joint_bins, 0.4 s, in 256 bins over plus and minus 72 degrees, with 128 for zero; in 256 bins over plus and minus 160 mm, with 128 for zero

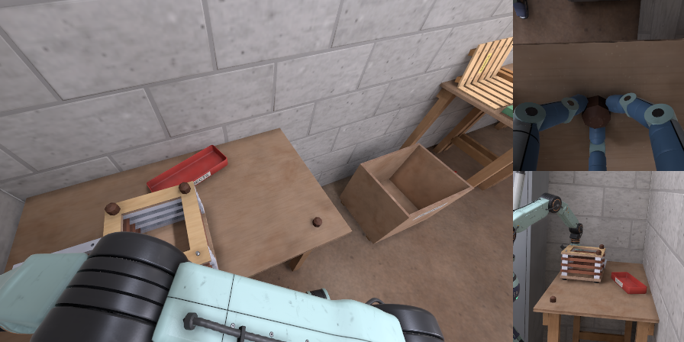R joints -71 57 66 -11 54 10, 176 612 16, 1 1 -100, 38 93 1, 24, tips 0 -22 146, 16 8 146, -18 9 146. Torso joints 242. Base. Head -13 53. Camera 47 194 681, 59 -13 -80, -22 -98 0

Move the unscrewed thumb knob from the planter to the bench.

128 127 128 128 129 128 66 128 118 129 138 135 130 120 133 129 128 128 128 128 128 128
